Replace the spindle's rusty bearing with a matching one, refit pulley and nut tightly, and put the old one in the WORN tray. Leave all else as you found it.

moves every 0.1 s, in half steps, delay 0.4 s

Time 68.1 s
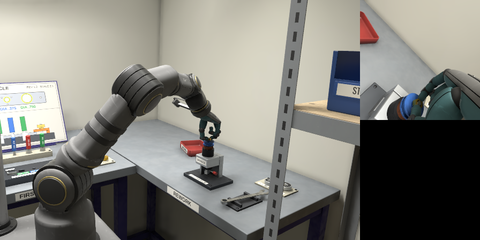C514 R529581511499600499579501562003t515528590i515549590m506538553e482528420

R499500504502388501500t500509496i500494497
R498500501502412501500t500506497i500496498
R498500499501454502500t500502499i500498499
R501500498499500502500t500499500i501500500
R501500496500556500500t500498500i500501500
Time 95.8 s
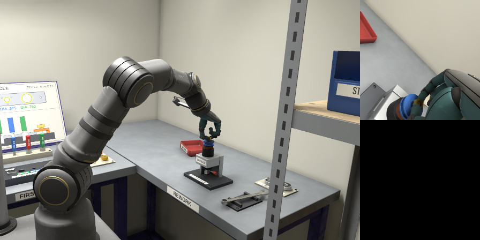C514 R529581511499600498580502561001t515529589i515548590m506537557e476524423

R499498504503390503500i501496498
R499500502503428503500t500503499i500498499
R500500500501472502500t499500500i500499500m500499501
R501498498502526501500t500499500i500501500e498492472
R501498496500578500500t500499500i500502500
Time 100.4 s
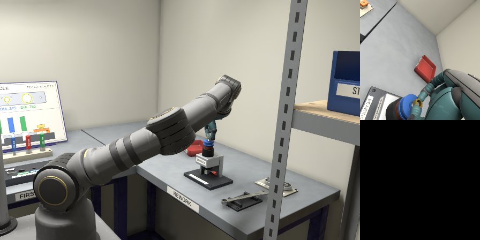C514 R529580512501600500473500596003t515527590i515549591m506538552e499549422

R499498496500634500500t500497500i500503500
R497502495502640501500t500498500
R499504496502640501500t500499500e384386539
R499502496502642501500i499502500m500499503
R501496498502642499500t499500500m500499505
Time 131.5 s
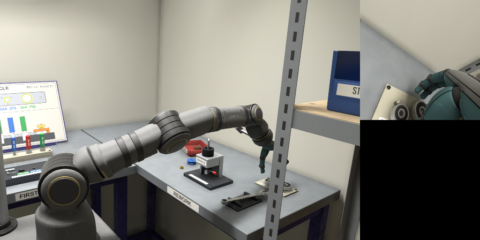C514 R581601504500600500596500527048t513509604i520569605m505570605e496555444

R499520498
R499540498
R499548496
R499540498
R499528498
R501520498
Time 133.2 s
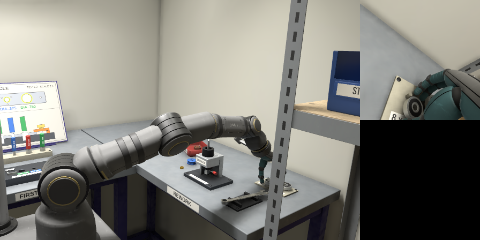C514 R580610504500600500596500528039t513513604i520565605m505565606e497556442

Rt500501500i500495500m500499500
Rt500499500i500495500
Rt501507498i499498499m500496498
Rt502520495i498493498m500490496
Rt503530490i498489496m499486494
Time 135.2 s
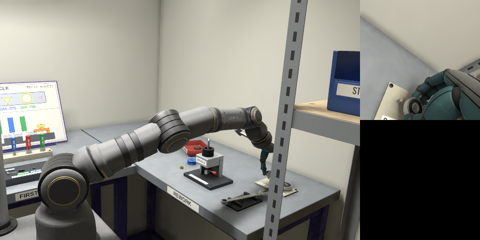C514 R580603504500600500596500528024t513519604i520556605m504556605e496554443

R435452510500490500500t501529489
R409434512500486500500
R400430512500484500500e459414455
R400430514500484500500
R400430514499484502500
R400430514499484502500
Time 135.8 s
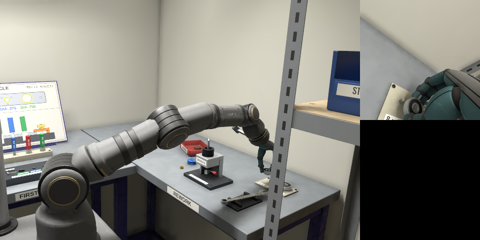C514 R578601505500600500596500529024t513519604i520556605m504556605e495549440

R400430514499484502500
R400430514499484502500
R400432514499484502500
R395448515499484502500
R395468515500484500500
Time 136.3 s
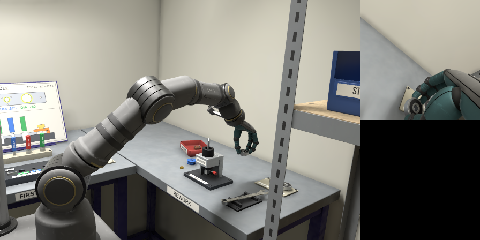C514 R555585508500600500591500540024t511520604i520556605m504557605e485532432

R424486511500488500500
hold
hold
hold
hold
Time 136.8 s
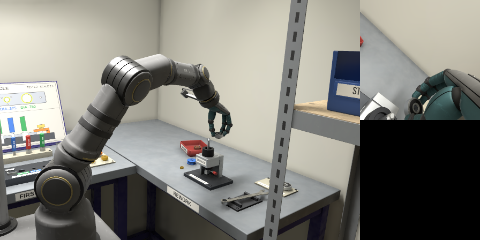C514 R533573511500600500586500551024t511520604i520556605m504557605e472522428

R500504500499500502500
R502510501
R502512501e509504497
R502512501502500501500
R500510500
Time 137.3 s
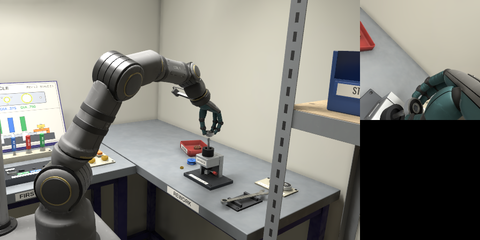C514 R528572512500600500585500553024t511520604i520556605m504557605e469520427

R500512500
R500516500
R501518498
R501520498
R500520500
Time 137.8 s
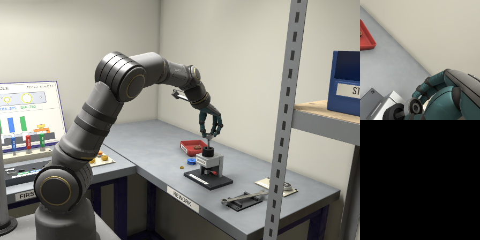C514 R528575512500600500585500553024t511520604i520556605m504557605e470521427

R502522501
R502522501
R502522499
R501522498
R501518498
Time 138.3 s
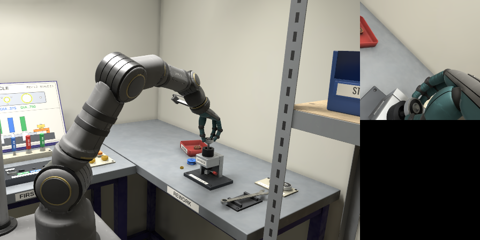C514 R528579512500600500584500554024t511520604i520556605m504557605e470521427

R500514500
R502510501
R500510500
hold
hold
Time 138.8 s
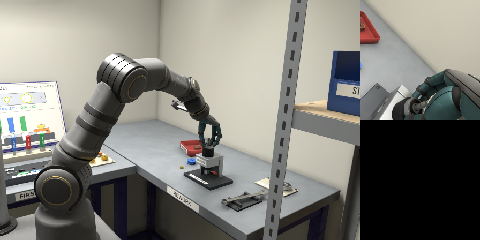C514 R528584512500600500584500554024t511520604i520555605m504557605e471521427

hold
R501504498
R501500498t503522493i499490497m500489496
Rt501508498i500497499m500496499
Rt500499500i500501500m500501500
Rt500499500i500501500
Rt500499500i500502500m500502500
Rt500498500i500502500m500502500
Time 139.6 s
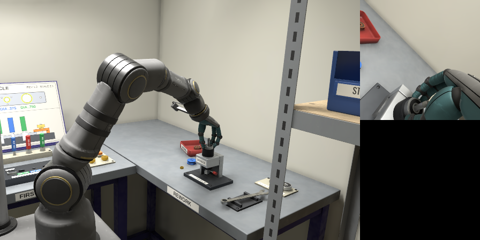C514 R528584512500600501584500553024t511519604i520555605m504557605e471521428

Rt500495500i499506500m500506500
Rt501490500i500511500m501513500
Rt501492500m501514500
R502500501t501496500m501507500
Rm501500500
Rm500498500
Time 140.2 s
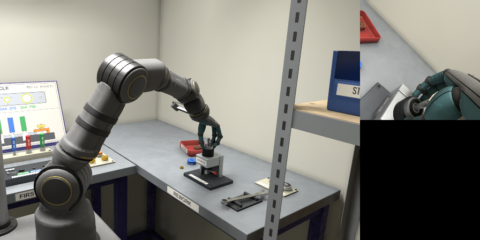C514 R528584512500600500585500553032t511515604i520560605m504560605e471521427

R500498500
R501490498
R501478498
R502464499
R502454501
R502448501
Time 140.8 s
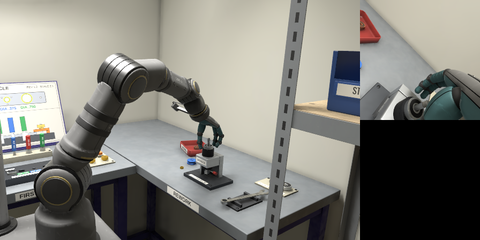C514 R528584512500600500585500553049t512508604i520569605m505570605e471521428

R500448500
R501464498
hold
hold
hold
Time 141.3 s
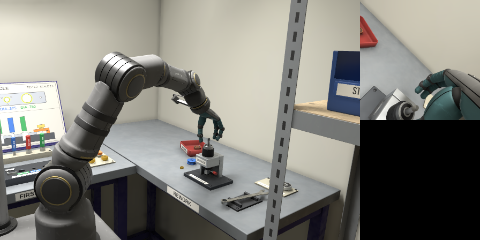C514 R528577512500600501584500553049t512508604i520569605m505570605e470521427

R500498500
hold
R495512515500498500500t500498500i500502500m500501500
R489534543500492500500e530520519
R482556568500488500500
R479570579500486500500m500501500
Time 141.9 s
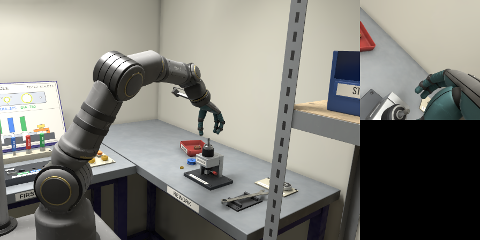C514 R528573512500600500584500553049t512508604i520569605m505570605e469520427

R476574582500486500500
R476574582500484500500
R476576582500484500500
R476576582500484500500
R476576582500486500500
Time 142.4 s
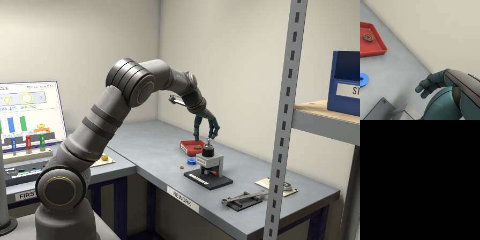C514 R525582523500600500581500559052t512507604i520571605m505571605e475524432

R476574581500486500500
R479562565502488499500
R486538540502492499500
hold
hold
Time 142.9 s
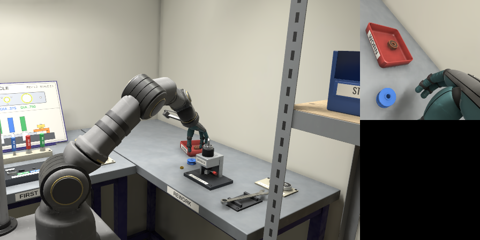C514 R519598541499600499574501568052t512507604i520571605m505572605e481534445

hold
hold
hold
R502498499
R503498497
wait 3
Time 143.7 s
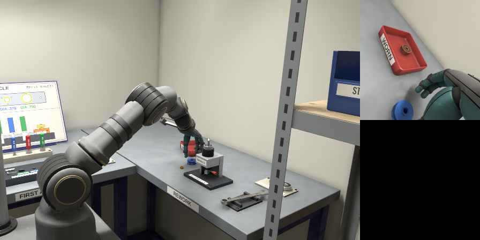C514 R517605547500600500571500571052t512507604i520571605m505572605e482540452

R500514500e508508500
R500528500
R500538500
R502536501
R502526499
R501520498
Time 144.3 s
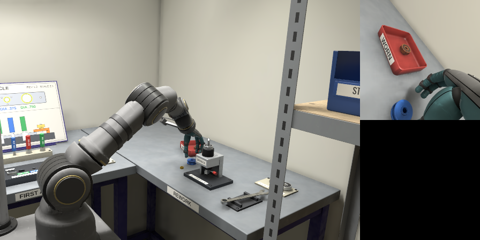C514 R517605547500600500571500571052t512507604i520571605m505572605e482540452

hold
hold
hold
Rt500503500i500496500m500497500
Rt500505500i500494500m500495500
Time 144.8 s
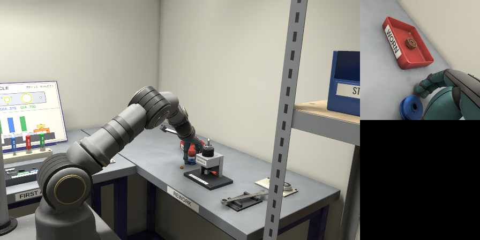C514 R517612547500600500571500571052t512507604i520571605m505572605e483543453

Rt500505500
Rt500505500i500495500m500495500
Rt500504500i500495500m500495500
Rt500504500
Rt500504500i500496500m500496500
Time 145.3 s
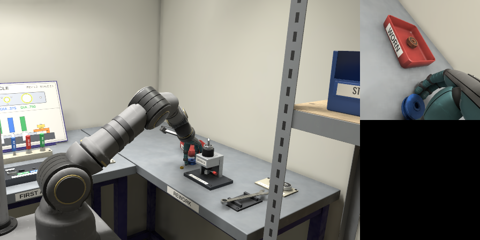C514 R517612547500600500571500571045t512510604i520567605m505568605e483543453

Rt500504500i500496500m500496500
Rt500504500i500496500m500496500
Rt500499500i500501500m500496500
Rt500499500m500496500
Rt501504500i499498500m500499500
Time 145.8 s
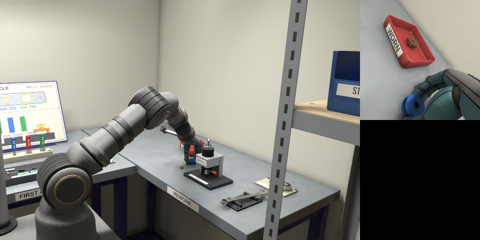C514 R517612547500600500571500571033t513515604i520560605m505562605e483543453

Rt501512498i499495499m500498499
hold
Rt500509498
R500492500t500509498i500495499m500496498
R500484500t500510498i500494499m500495498
R500474500t501511498i499493499
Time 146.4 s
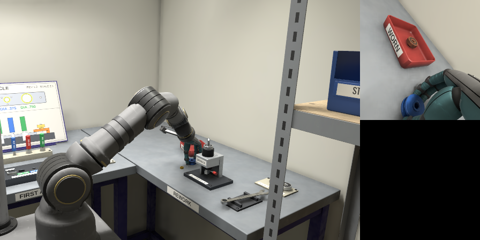C514 R517612547500600500571500571030t513516605i520559605m505559605e483543453

R502472499
R502470499m500495499
R502470499t501512498
R501478498
hold
